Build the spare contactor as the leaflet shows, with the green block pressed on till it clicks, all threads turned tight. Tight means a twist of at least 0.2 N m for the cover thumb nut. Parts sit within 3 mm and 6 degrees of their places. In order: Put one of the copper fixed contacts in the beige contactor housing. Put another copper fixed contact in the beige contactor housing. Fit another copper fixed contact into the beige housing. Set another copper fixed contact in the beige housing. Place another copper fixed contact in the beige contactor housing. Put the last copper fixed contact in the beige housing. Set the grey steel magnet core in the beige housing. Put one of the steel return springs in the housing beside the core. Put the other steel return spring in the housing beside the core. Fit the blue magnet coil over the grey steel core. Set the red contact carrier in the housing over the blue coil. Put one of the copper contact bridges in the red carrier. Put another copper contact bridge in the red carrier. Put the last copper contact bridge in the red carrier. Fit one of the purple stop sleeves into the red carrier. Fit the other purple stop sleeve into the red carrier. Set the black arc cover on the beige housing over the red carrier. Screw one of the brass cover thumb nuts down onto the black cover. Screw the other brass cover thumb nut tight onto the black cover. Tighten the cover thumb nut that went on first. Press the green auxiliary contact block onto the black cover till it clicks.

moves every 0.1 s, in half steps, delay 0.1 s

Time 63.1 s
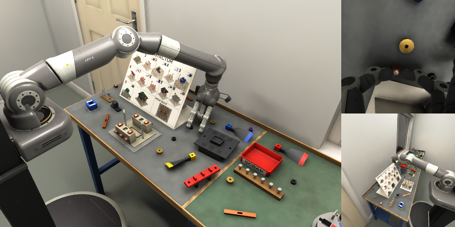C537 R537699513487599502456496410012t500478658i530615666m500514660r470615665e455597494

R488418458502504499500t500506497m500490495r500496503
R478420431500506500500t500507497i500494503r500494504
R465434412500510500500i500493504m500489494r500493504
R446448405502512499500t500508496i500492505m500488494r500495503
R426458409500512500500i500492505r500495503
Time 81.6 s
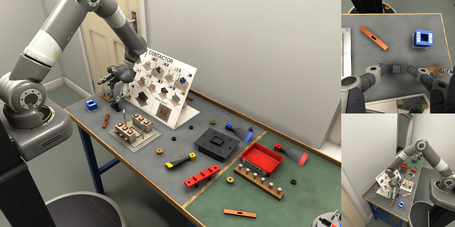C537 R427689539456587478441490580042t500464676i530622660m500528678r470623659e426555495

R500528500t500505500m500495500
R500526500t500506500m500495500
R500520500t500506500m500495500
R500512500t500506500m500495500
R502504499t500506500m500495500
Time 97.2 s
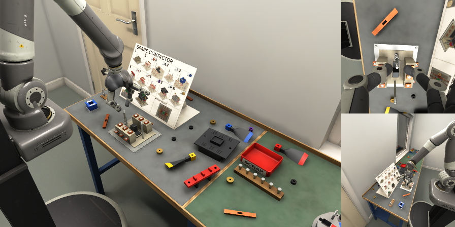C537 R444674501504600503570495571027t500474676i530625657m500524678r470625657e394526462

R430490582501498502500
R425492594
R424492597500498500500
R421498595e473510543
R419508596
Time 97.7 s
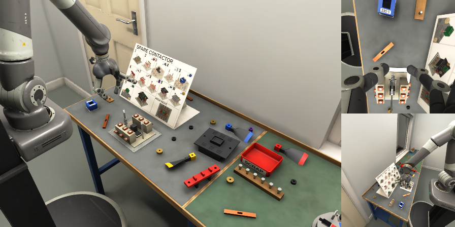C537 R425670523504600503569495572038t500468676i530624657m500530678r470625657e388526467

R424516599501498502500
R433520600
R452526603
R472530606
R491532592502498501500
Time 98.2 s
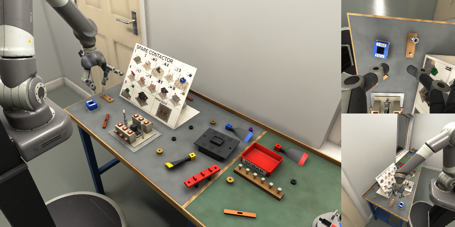C537 R406675550503600502569496573038t500468676i530624657m500530678r470625657e382533486

R504532572
R510530543
R507528519
R505516505
R502504501
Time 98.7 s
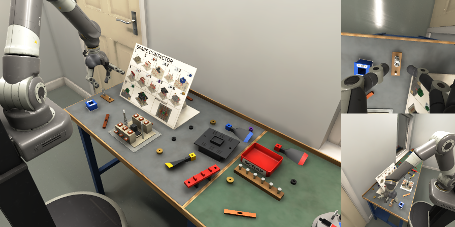C537 R405684567503600502568496573038t500468676i530624657m500530678r470625657e383543500

hold
hold
R501514496t500505500m500495500
R502526491t500506500m500494500
R500530494t500506500m500494500
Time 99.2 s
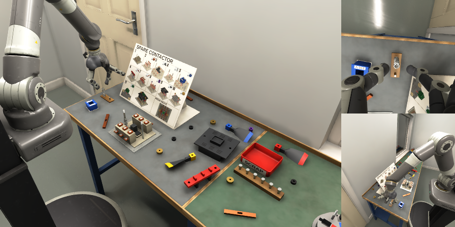C537 R405687567503600503568496573034t500470676i530624657m500527678r470625657e383544501

R501526498501500498500t500506500m500494500
R501520498t500506500m500494500
R499512498500500500500t500506500m500494500
Rt500506500m500494500
Rt500506500m500494500
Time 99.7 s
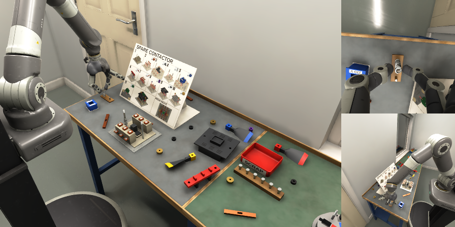C537 R406692566503600503568495573017t500479676i530624657m500518678r470625657e383546504

Rt500503500m500498500
Rt500503498i500499501m500494497r500499500
Rt500505497i500496504m500490495r500496503
Rt500507496i500493506m500487494r500493506
Rt500508497i500491507r500492506
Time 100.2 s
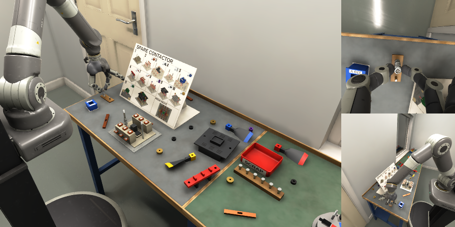C537 R406692566503600503568495573012t500481676i530622659m500516678r470622659e383546504

Ri500490507m500489496r500492506
R500496500i500494505r500492506
R500478500i500498501r500492505
R499458498i500501499r500492505
R499450490i500499501r500492505
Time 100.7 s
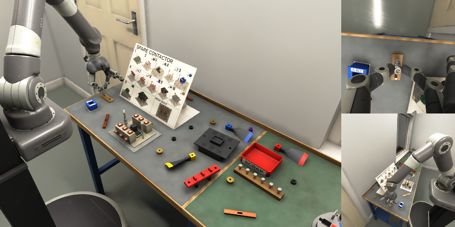C537 R406689566503600504568495573012t500481675i530608670m500516678r470609669e383545503

R501454475i500495503r500492505
R503454443i500496503r500492505
R504452413i500498501r500493504
R514454394
R526458388i500502499r500498501
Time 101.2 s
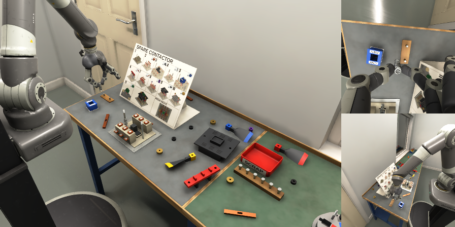C537 R406675551504600504568494573012t500481675i530604673m500516678r470598675e382535488

R544464392498502501500
R560468396
R575472404
R582474408
R582474410498502501500
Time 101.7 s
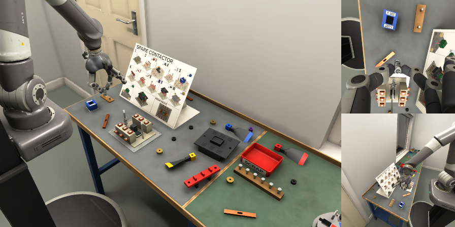C537 R422666523503600505568494573012t500481675i530606672m500516678r470597676e385525464

R582472410
R583470412498502499500
R585472411
R585476411
R586482413498502499500
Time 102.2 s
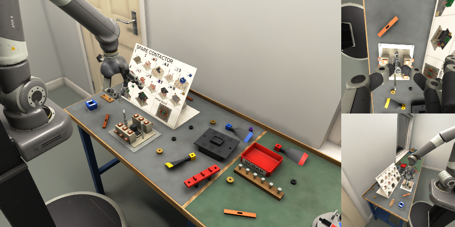C537 R445658498503600505569495572012t500481675i530606672m500516678r470597676e386522449

R585494420
R581508427
R565520444
R547530460
R525532478
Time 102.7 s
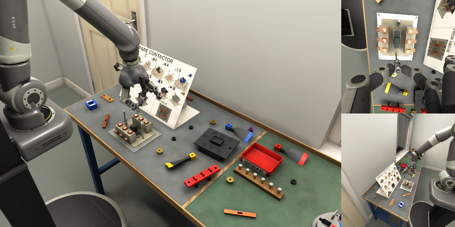C537 R465660479503600504570495571012t500481675i530606672m500516678r470597676e393523452

R509530493e519508530
R500518500e508504521
Re502502506
hold
hold
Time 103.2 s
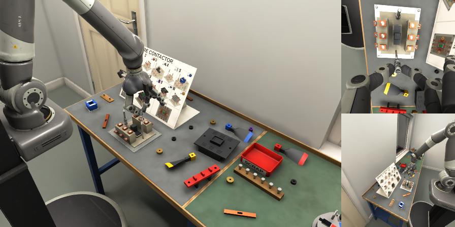C537 R467665477504600504570495571012t500481675i530606672m500516678r470597676e397525458

R498502501
R498504501
R500506500
R500510500
R500512500
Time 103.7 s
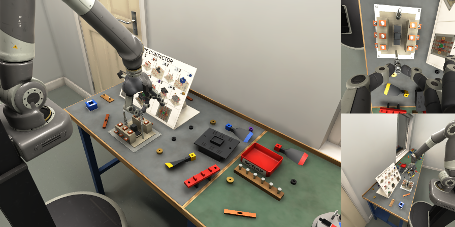C537 R467666477504600503570495571012t500481675i530606672m500516678r470597676e398525458

R500510500
R500506500
hold
hold
R500520500
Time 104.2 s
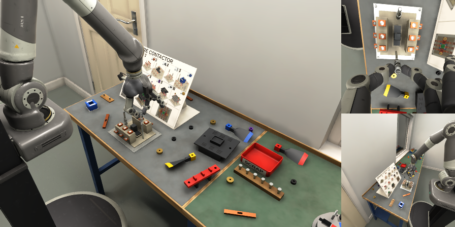C537 R467668477504600503570495571012t500481675i530606672m500516678r470597676e399526460

R500542500
R500556500
R500558500
R499560498500500500500
R500558500
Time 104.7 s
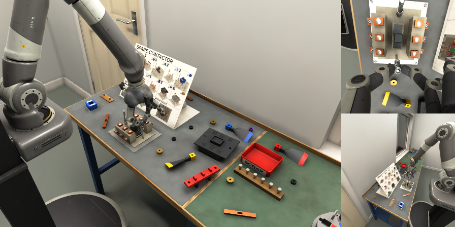C537 R467681477503600503570495571012t500481675i530606672m500516678r470597676e407530466

R500546500
R500530500
R498516501
hold
hold
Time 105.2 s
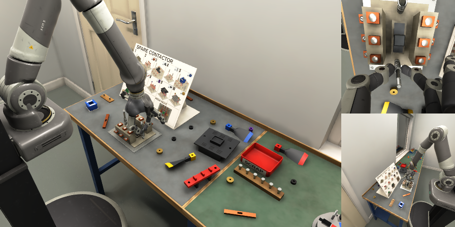C537 R467690477503600503570495571012t500481675i530606672m500516678r470597676e416535471

hold
hold
R500502500t500505498m500491497
Rt500502499i500501500m500497499
R500502500t500499500m500501500
R500502500t500498500m500502500
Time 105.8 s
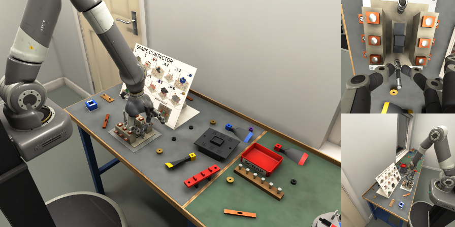C537 R467690478504600503570495571013t500480676i530606672m500516678r470597676e416535471

Rt500497500i500500501m500503500
R502498499
R500478500i500502499m500502500r500503498
R500458500i500509493r500514492
R498444501i500507495m500501500r500517490
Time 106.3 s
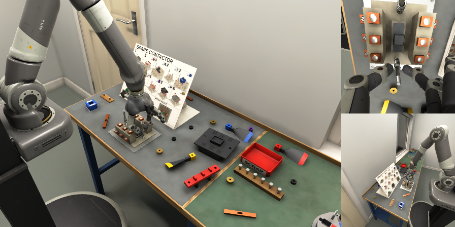C537 R467687478504600503570495571019t500477676i530607671m500520678r470599675e415534470

R500440500i500513490r500516490
R502450499i500511492r500513490
R500466500r500510492
R500484500i500505496r500507494
Ri500506495r500504496
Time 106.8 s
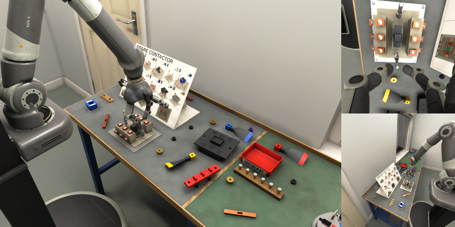C537 R467675478504600504570495571020t500477676i530619662m500520678r470622660e404528464

R500500500
Rr500504497
R499496502t500496500i500502498m500504500r500505496
R489482512501502502500t500487500m500513500
R472468525503502503500t500480500i500502498m500520500r500501499
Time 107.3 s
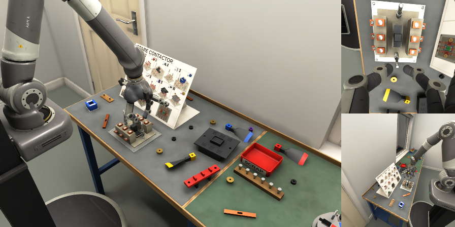C537 R466674478503600503570495571024t500476676i530623659m500522678r470624657e404528463

R447470548505502505500t500479500i500503497m500521500
R427480571507504509500t500485500
R415494582509506510500
R411506583510506512500
R411514582510506512500
